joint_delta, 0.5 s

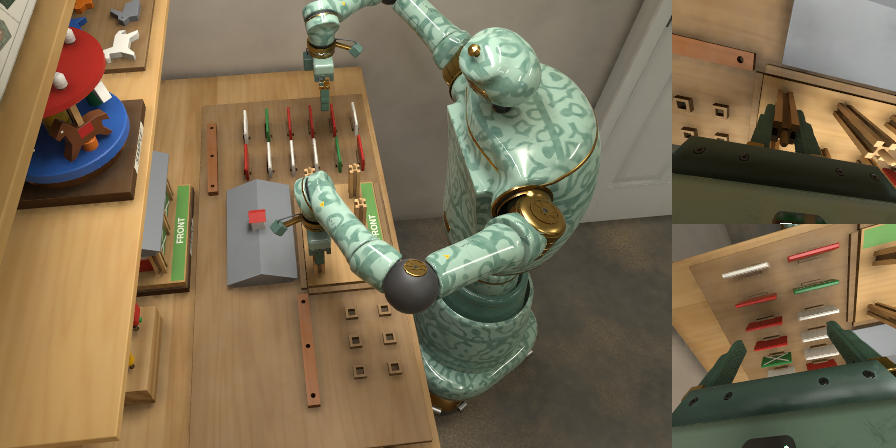R joints 130 62 -101 113 -114 121 -171, 443 -304 197, 0 0 -100, 0 100 0, 110. L joints 116 32 -104 102 131 -98 97, 498 132 100, 0 0 -100, -1 -100 0, 25. Torso joints 260. Base. Camera 540 874 1193, -7 -60 -80, -99 11 0

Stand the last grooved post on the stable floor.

L498501501499499502498521
